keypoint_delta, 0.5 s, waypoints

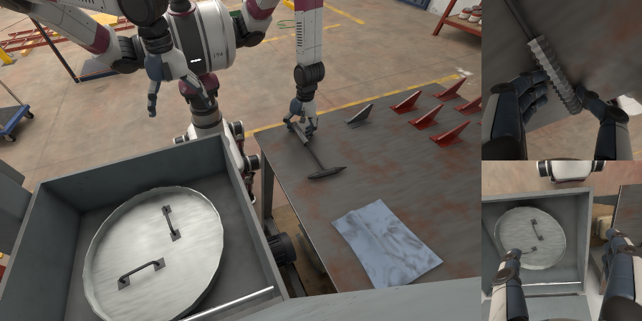R -189 342 494, 0 100 0, 95 0 30, 126, tips 0 -75 145, 23 74 147, 0 74 147, -23 74 147. L 185 598 648, 0 100 0, -96 0 29, 44, tips 0 32 145, 23 -32 147, 0 -30 146, -23 -30 146. Camera 616, -6 76 64, 100 8 0

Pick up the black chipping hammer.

R500500500 L499499497504500489499500509t500500500i500505500m500500500r500500500
